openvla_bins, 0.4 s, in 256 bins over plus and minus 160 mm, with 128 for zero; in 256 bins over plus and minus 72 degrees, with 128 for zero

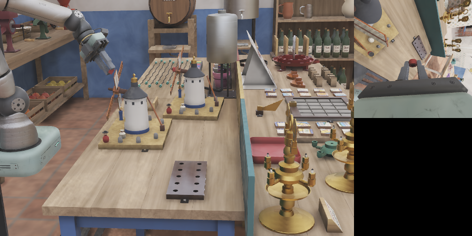R -240 -174 1666, 59 79 -15, 56 -53 -64, 21. Base. Camera 647, -3 -95 -31

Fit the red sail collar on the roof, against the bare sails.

84 123 189 140 143 119 0 128 128 128
